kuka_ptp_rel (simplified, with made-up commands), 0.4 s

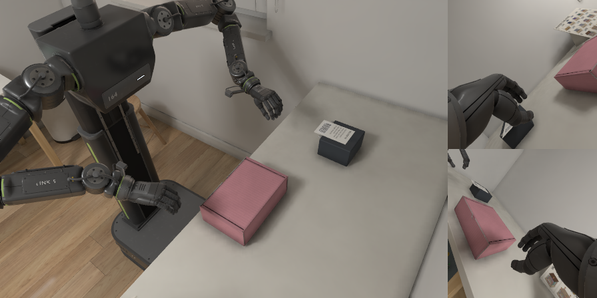R joints 52 79 -82 133 4 -28 70, 448 -197 951, 36 21 -91, 79 45 42, 26, tips 13 20 105, 17 59 105, 3 59 105, -10 59 102, -23 61 92. L joints 20 81 -56 124 -42 -27 109, 479 268 936, 58 -17 -80, -74 29 -60, 25, tips 13 -20 104, 18 -58 105, 3 -59 105, -10 -59 102, -24 -61 92. Torso joints 754. Base. Camera 920 -484 1665, -47 53 -71, 80 59 -9

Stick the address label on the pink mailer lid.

R: GRIP(26.2)
L: PTP_REL {A1 -5.96, A2 -8.39, A3 3.78, A4 -16.39, A5 -25.86, A6 -12.59, A7 23.02}
L: GRIP(25.7)
